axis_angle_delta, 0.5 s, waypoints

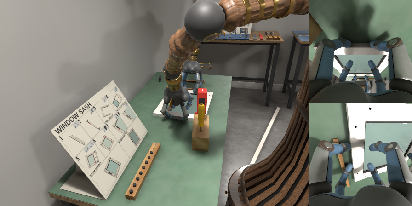R 569 -214 36, 4 34 -94, 78 58 24, 81, tips 0 -52 179, 49 0 179, 0 48 179, -52 0 179. L 603 79 35, -4 -34 -94, 78 58 -24, 84, tips 0 52 179, 52 0 179, 0 -51 178, -52 0 179. Base. Camera 442 1147 653, 23 -86 -46, -97 -23 -6

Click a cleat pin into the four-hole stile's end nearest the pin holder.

right position: 0.2 -5.0 5.0; rotation: -0.33 0.37 -0.87 5.7; gripper: 5.6; thumb: 0.0 1.0 -0.3; index: -2.0 0.0 -0.5; middle: 0.0 -2.1 -0.5; ring: 1.5 0.0 -0.4
left position: 0.4 3.9 6.5; rotation: -0.89 0.45 -0.08 0.1; gripper: 8.3; thumb: 0.0 -0.1 0.0; index: 0.0 0.0 0.0; middle: 0.0 0.0 0.0; ring: 0.0 0.0 0.0
base: 0.0 0.0 0.0
